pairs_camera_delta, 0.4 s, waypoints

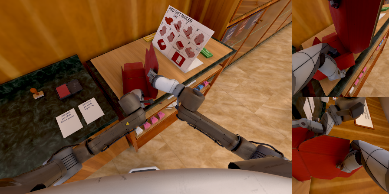R 40 -110 682, -29 -59 75, -89 -12 -44, 0, tips 17 43 134, 25 53 134, 4 60 136, -11 66 131. L -17 32 787, 26 50 83, 16 83 -54, 45, tips 15 -30 133, 25 -85 135, 6 -96 135, -12 -100 132. Base. Head -6 56. Camera 712, 0 -56 -83

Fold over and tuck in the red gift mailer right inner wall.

R: position x=-1 y=+5 z=+9 rotation rx=-1.0 ry=-0.2 rz=+0.4 grip=+1 thumb thumb_x=+7 thumb_y=+43 thumb_z=-26 index index_x=-6 index_y=-20 index_z=-11 middle middle_x=+1 middle_y=-15 middle_z=-8 ring ring_x=+0 ring_y=-4 ring_z=-1 | L: position x=-1 y=-7 z=+5 rotation rx=-0.1 ry=+0.0 rz=+0.0 grip=-4 thumb thumb_x=-1 thumb_y=-1 thumb_z=+0 index index_x=-1 index_y=+4 index_z=+0 middle middle_x=+0 middle_y=+1 middle_z=+0 ring ring_x=+0 ring_y=+0 ring_z=+0 | base forward=+0 left=+0 turn_left=+0.0
